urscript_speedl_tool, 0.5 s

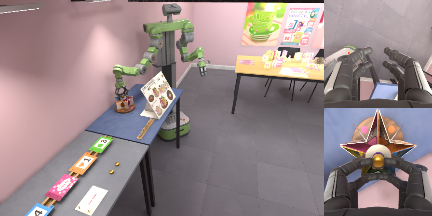R -404 830 1575, 0 100 -1, -83 0 -56, 19, tips 19 -16 131, 18 18 131, -18 5 130, -18 -5 130. L 412 815 1948, 18 94 -28, 1 -28 -96, 24, tips 19 20 147, 18 -20 146, -18 -20 146, -18 20 146. Base. Camera 952, -2 53 85, 100 4 0

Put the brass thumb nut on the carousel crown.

speedl(in_tool([0.006, -0.017, -0.001, -0.01, 0.00, 0.99]), a=5) # right
rq_move(247) # right
set_thumb([0.000, 0.000, 0.000]) # right
set_index([0.000, 0.000, 0.000]) # right
set_middle([0.000, 0.000, 0.000]) # right
set_ring([0.000, 0.000, 0.000]) # right
speedl(in_tool([0.000, 0.000, 0.000, 0.00, 0.00, 0.00]), a=5) # left
rq_move(206) # left
set_thumb([0.000, 0.000, 0.000]) # left
set_index([0.000, 0.000, 0.000]) # left
set_middle([0.000, 0.000, 0.000]) # left
set_ring([0.000, 0.000, 0.000]) # left
set_base([0.000, 0.000, 0.000])
